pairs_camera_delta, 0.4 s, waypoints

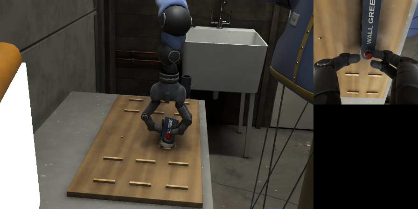R 31 90 1186, -4 92 39, 99 7 -7, 26, tips 0 -25 158, 15 24 160, -15 23 160. Base. Camera 606, 4 -92 -38

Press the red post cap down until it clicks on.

position x=+5 y=+1 z=-1 rotation rx=+0.0 ry=+0.0 rz=-0.1 grip=+1 thumb thumb_x=+0 thumb_y=+0 thumb_z=+0 index index_x=+0 index_y=-1 index_z=+0 middle middle_x=+0 middle_y=+0 middle_z=+0
